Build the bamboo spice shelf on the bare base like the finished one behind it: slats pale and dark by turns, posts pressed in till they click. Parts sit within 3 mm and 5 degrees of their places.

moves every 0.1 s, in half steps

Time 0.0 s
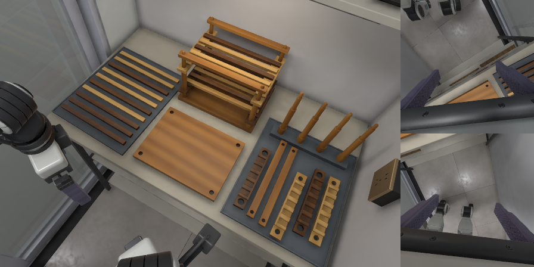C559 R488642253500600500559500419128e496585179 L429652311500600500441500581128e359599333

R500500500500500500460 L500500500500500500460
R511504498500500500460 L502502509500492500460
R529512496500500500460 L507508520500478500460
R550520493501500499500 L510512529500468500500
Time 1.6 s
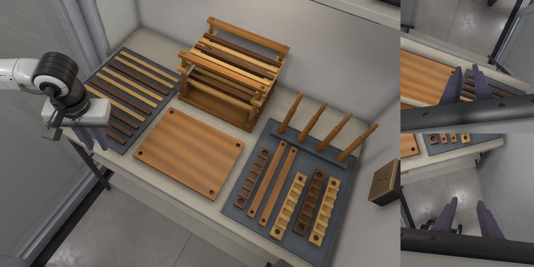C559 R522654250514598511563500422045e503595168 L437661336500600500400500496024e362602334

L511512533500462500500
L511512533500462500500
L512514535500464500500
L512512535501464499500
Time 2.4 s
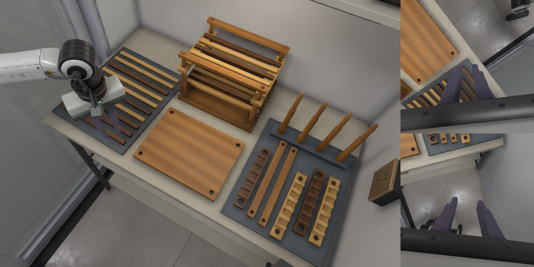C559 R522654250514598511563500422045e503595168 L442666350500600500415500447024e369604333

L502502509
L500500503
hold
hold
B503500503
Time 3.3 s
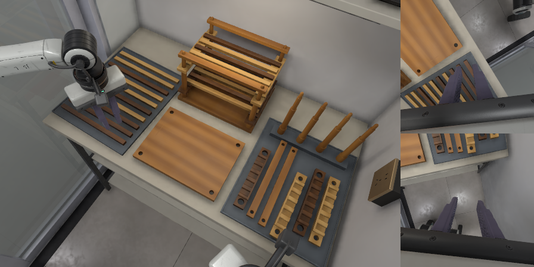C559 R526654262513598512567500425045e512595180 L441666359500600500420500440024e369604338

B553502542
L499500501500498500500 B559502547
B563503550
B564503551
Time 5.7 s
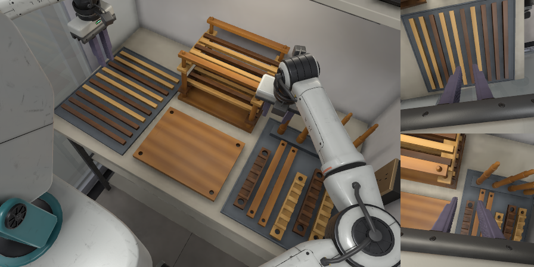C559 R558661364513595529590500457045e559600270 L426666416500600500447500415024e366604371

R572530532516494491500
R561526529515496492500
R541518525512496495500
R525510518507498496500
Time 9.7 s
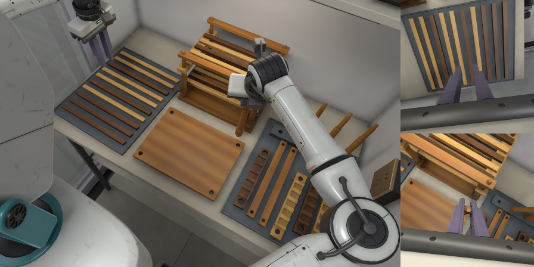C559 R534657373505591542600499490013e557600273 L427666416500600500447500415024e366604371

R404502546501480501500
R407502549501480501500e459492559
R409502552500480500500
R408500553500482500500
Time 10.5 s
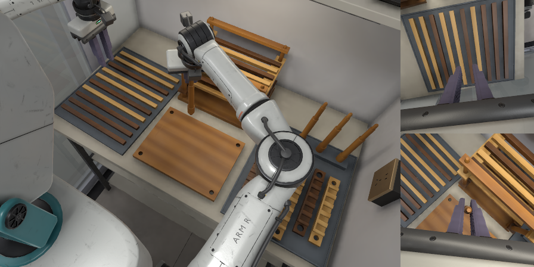C559 R493658394496591542599499512013e534600299 L427666416500600500447500415024e366604371

R443510524
R464512511501500501500
R484508503
hold
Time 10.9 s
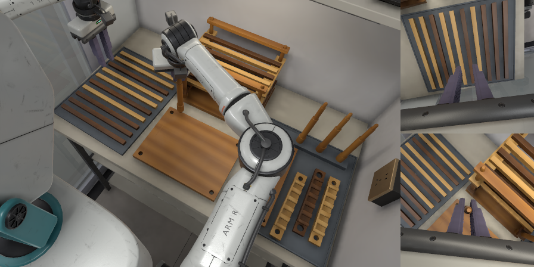C559 R486660397495591542599500512013e528601303 L427666416500600500447500415024e366604371

hold
R483502505
R465504512
R463508512
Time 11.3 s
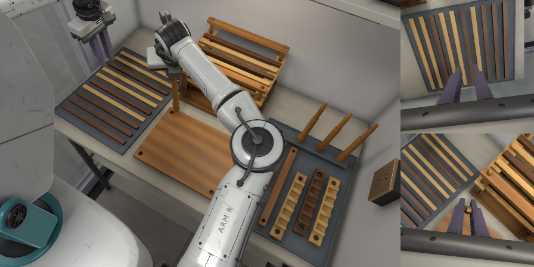C559 R482661398495591542599500512013e525602305 L426666416500600500447500415024e366604371

R471512510
R483514505
R493512501
R499510501
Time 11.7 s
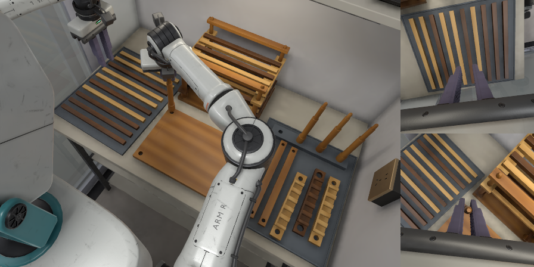C559 R478664399495591542599500512013e522603307 L427666416500600500447500415024e366604371

R500510500
R500510500
R500510500
R500508500
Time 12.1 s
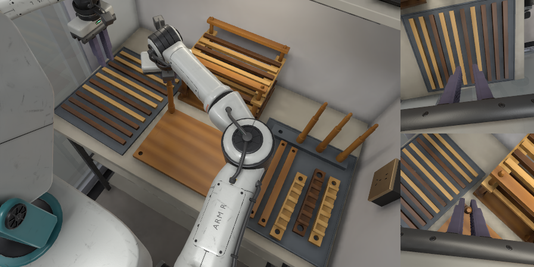C559 R478666399495591542599500512013e522604307 L427666416500600500447500415024e366604371

R500508500
hold
R501502501
hold
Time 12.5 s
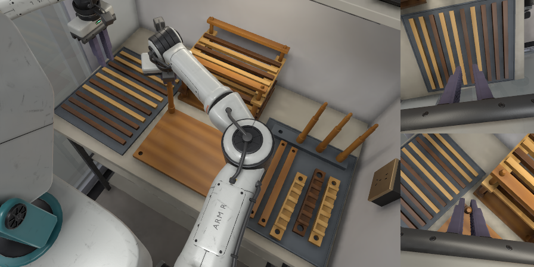C559 R478667399495591542599500512013e522605307 L427666416500600500447500415024e366604371

R500500500
R500502500
R500506500
R500512500
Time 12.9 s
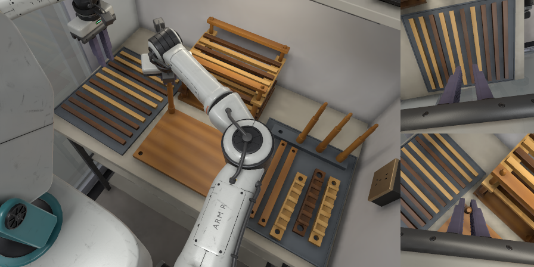C559 R478668399495591542599500512013e522605307 L427666416500600500447500415024e366604371

R500516500
R500518500
R500524500
R500528500
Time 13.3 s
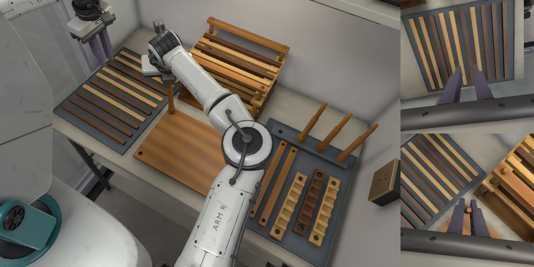C559 R478669399495590543599500512013e522605307 L426666416500600500447500415024e366604371

hold
R501528501
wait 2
R500520500
R500512500
R500506500
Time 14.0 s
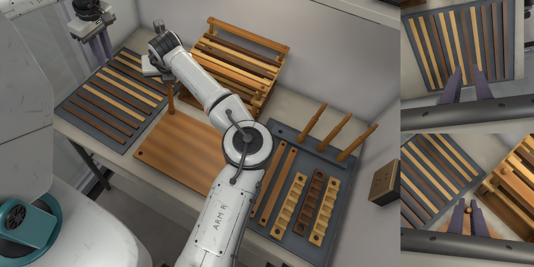C559 R478669399495590543599500512013e522606307 L426666416500600500447500415024e366604371

R500500500497500500532
hold
hold
R500500500500500500500
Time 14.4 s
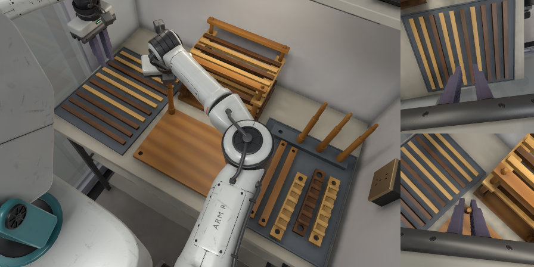C559 R478669399495591542599500512013e522605307 L427666416500600500447500415024e366604371

hold
hold
R500500500
hold
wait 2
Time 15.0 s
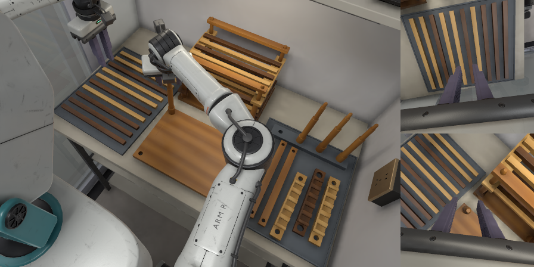C559 R478668399495591542599500512045e522605307 L427666416500600500447500415024e366604371

R503494476
R508488452
R533484444
R558484442
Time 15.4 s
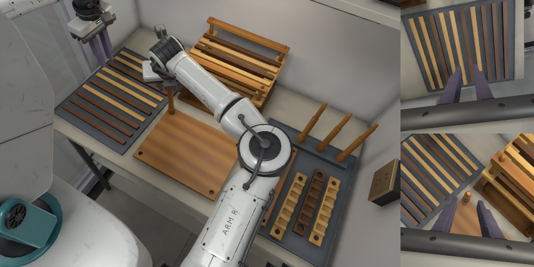C559 R481666391495590543599500512045e530602302 L426666416500600500447500415024e366604371

R583490449499508501500e568482447
R599496457499516501500
R605502462497522500500
R607504463499524499500
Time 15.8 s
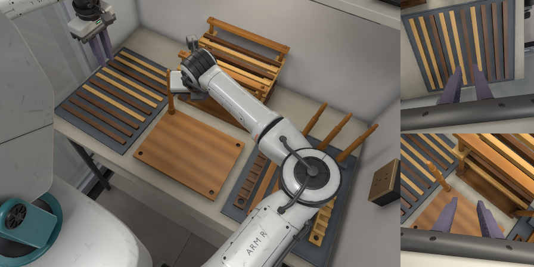C559 R502665381499591542600500501045e545600290 L427666416500600500447500415024e366604371

R608502465499526499500
R608502465500526500500
R608502468500526500500
R608502468499526499500
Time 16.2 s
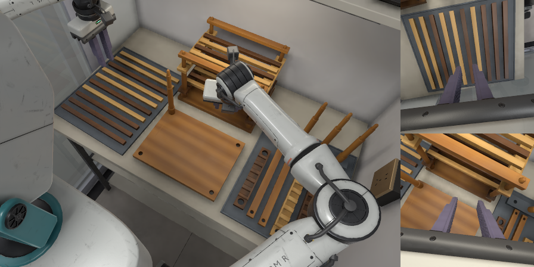C559 R526666373508590542598500482045e555601278 L427666416500600500447500415024e366604371

R608500468499526499500
R608500468500526500500e524500455
R609502472500526500500e519500459
R609502475500526500500
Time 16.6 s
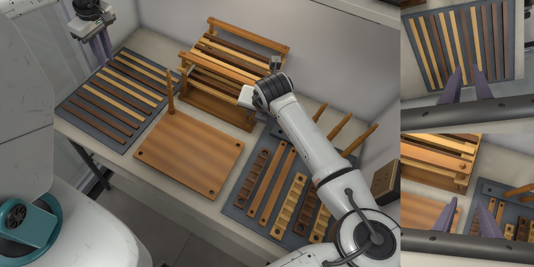C559 R550666366516590540593500463045e560602268 L427666416500600500447500415024e366604371

R610502476499526499500
R609504478499524499500
R604504484500524500500
R595504490500522500500
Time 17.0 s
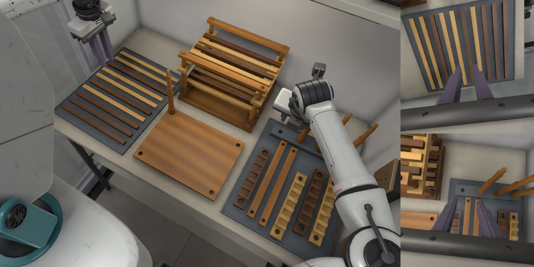C559 R571666362522591536585500448045e563604263 L427666416500600500447500415024e366604371

R571504498500516500500
R545502502500512497500
R521500503500506497500
hold
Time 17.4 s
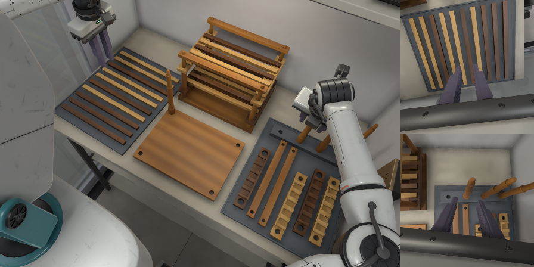C559 R585667362526591533579500438045e562605264 L426666416500600500447500415024e366604371

hold
hold
R511502515
R523504528
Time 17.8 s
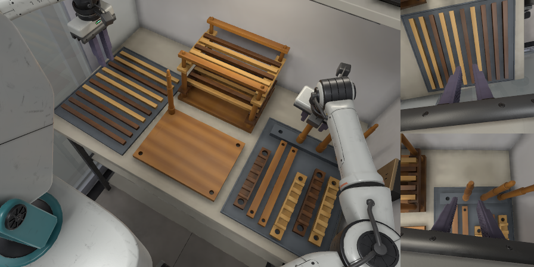C559 R586667363526591533579500438045e562605265 L426666416500600500447500415024e366604371

R526504535
R525502534
R521500529
R517500522
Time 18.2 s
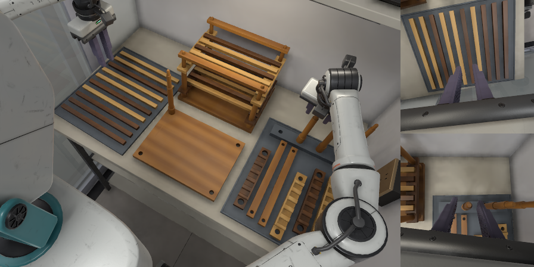C559 R591668370526591533579500438045e558607274 L427666416500600500447500415024e366604371

R511500512
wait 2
R500500500500500500460
R500500500500500500460
R500500500500500500460
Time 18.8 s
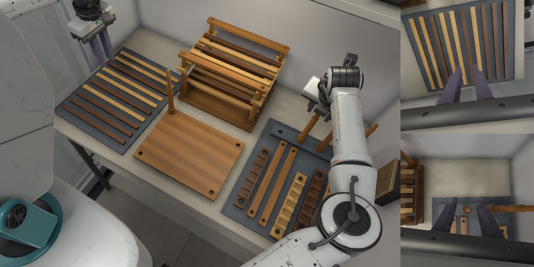C559 R593668371526591533579500438045e557608276 L427666416500600500447500415024e366604371

hold
R500500500500500500465
hold
hold
hold
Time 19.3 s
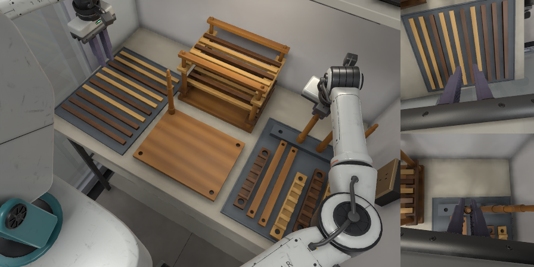C559 R593668371526591533579500438013e557608276 L427666416500600500447500415024e366604371

hold
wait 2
R500482500
R496464498
R473460497
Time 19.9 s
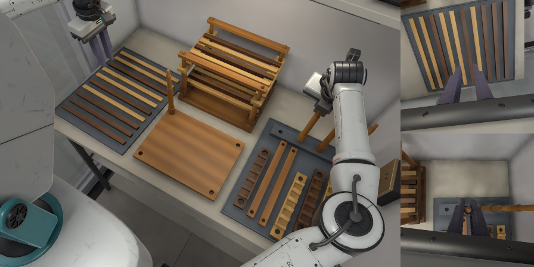C559 R592663371526591533579500438013e557606276 L427666416500600500447500415024e366604371

R448468496
R422478494500496500500e504472480
R401486492500492500500
R393492491499484501500
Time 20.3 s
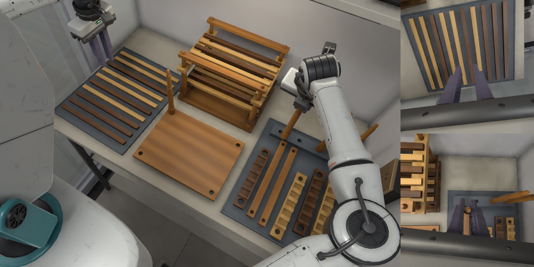C559 R573658370525590535581499442013e558600272 L426666416500600500447500415024e366604371

R393494491499474501500
R390496491499470501500
R390496491500472503500
R390498491500472503500
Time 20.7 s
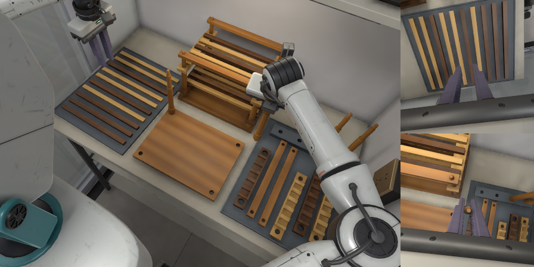C559 R549658368517590539592500460013e559599269 L426666416500600500447500415024e366604371

R390500491500470500500
R390502491500470500500e491488511
R390502491499472501500e488486516
R390502488499472501500
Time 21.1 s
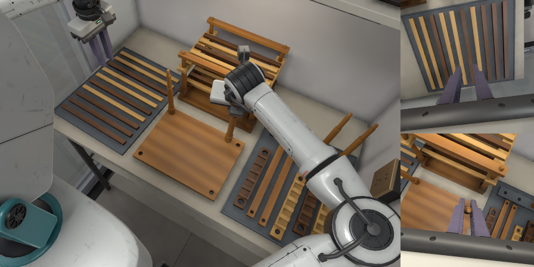C559 R528658366509591541598499479013e557596272 L427666416500600500447500415024e366604371

R390500488500470500500
R390502488500470500500
R391502490499472501500
R391502490499472501500
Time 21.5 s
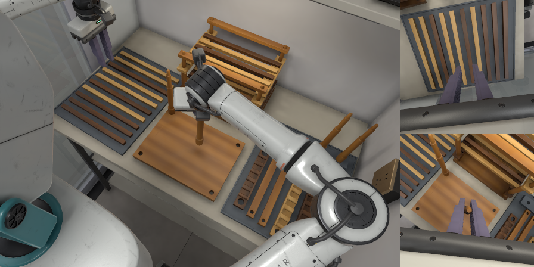C559 R503658363500591542600499501013e552595278 L427666416500600500447500415024e366604371

R390502488501472501500e470490535
R390502486501472501500e465488536
R390500486499470501500
R397502487499472501500
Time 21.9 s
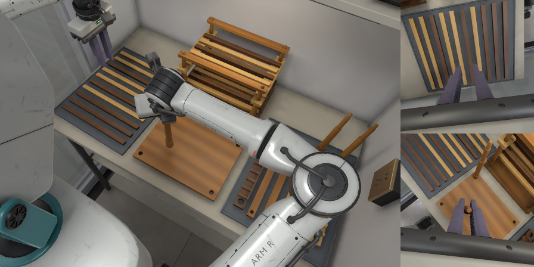C559 R476659360490591541597500525013e545593287 L427666416500600500447500415024e366604371

R407506489500476500500
R433508491501482501500
R456508493501488501500
R480506496
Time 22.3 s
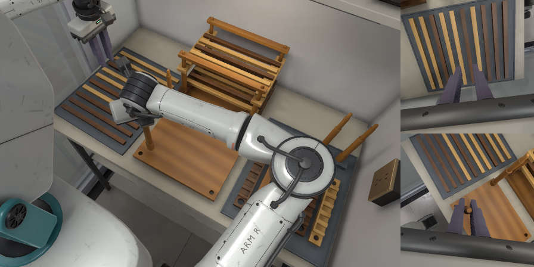C559 R463660358485591540593500536013e538593293 L426666416500600500447500415024e366604371

R496502498500498500500
hold
hold
R482504498
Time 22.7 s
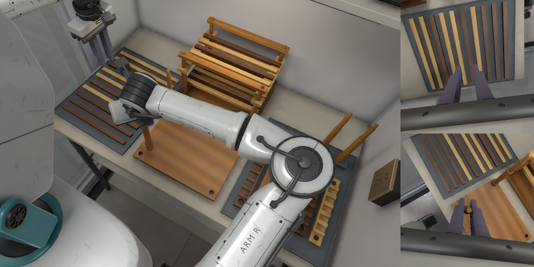C559 R463660358484591540593500537013e538594294 L427666416500600500447500415024e366604371

R463506495
R461510495
R469510496
R482512498499500501500
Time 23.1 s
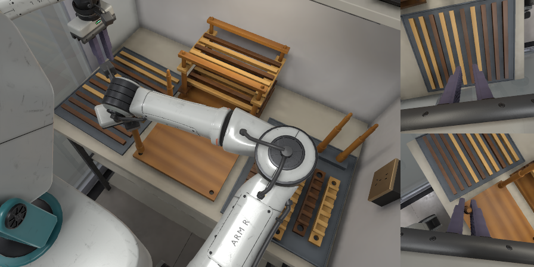C559 R455662357485591540593499537013e533593297 L426666416500600500447500415024e366604371

R493514498
R499512499
R500508500
R500508500
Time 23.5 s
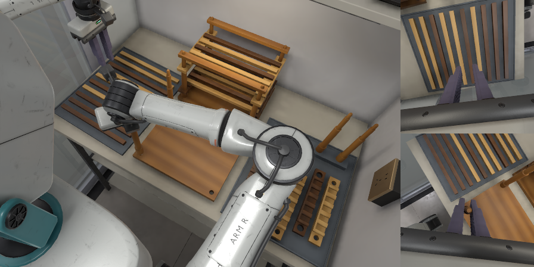C559 R454665357484591539593500537013e532595298 L427666416500600500447500415024e366604371

R500510500
R500510500
R500510500
hold
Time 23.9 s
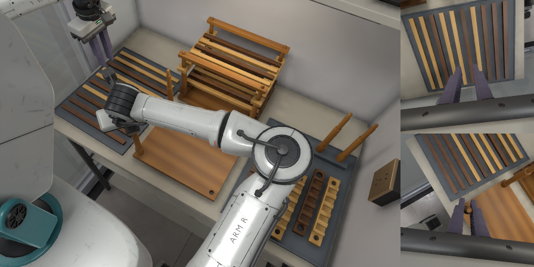C559 R454667357484591539593500537013e532596299 L427666416500600500447500415024e366604371

hold
hold
R500506500
R500514500
R500518500
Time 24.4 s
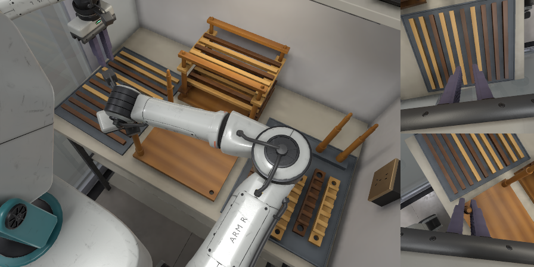C559 R454668357484591539593500537013e532596299 L427666416500600500447500415024e366604371

R500520500
R500526500
R501528499
R501530499
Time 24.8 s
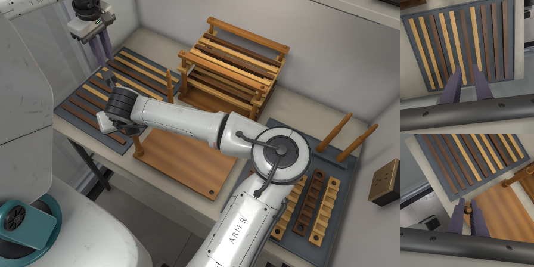C559 R454669357484590540593500537013e532597299 L427666416500600500447500415024e366604371

hold
hold
R501520499
R501512499
R501506499
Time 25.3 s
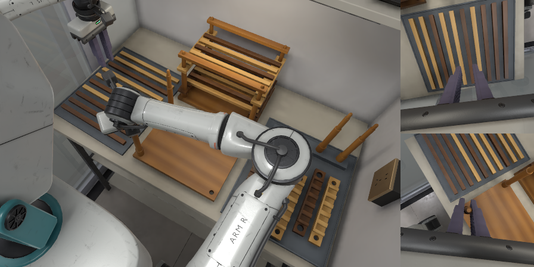C559 R454669357484590540593500537013e532597299 L426666416500600500447500415024e366604371

R501502499499500499532e497492500
hold
hold
hold
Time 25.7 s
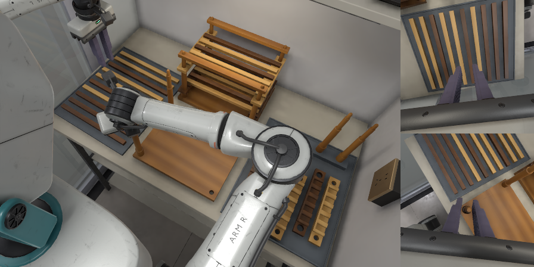C559 R454669357484590540593500537023e532596299 L426666416500600500447500415024e366604371

hold
hold
R500498500
hold
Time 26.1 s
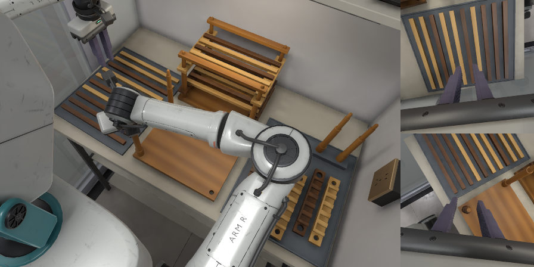C559 R454669357485591539593500537045e532596299 L427666416500600500447500415024e366604371

hold
hold
R507496481
R519490459500502500500
R541482453500506500500
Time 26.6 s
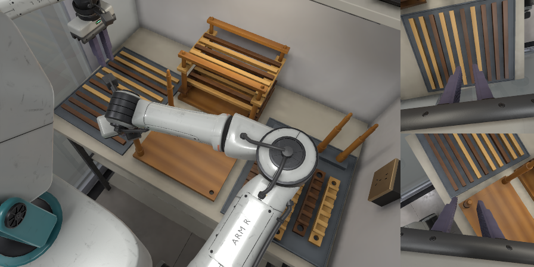C559 R456668352485591540593500537045e535594297 L426666416500600500447500415024e366604371

R562478458500510500500
R584484473500522500500
R601494490501532501500
R609500504501534501500e547500442
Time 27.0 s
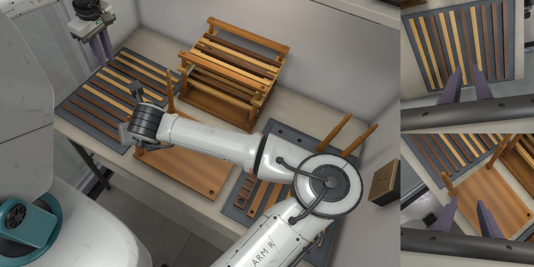C559 R474664346491590543598500522045e547593284 L426666416500600500447500415024e366604371

R610504512500536500500
R608504513500536500500
R608504516501536499500
R608504516501536499500
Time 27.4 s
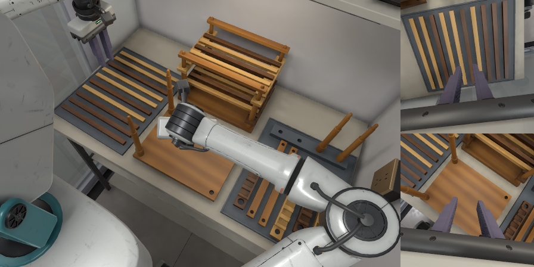C559 R498665349502590544600501495045e555595273 L427666416500600500447500415024e366604371

R608504516501536499500
R608502516501534499500
R608500513501534499500e513500470
R609500510503536497500e511502474
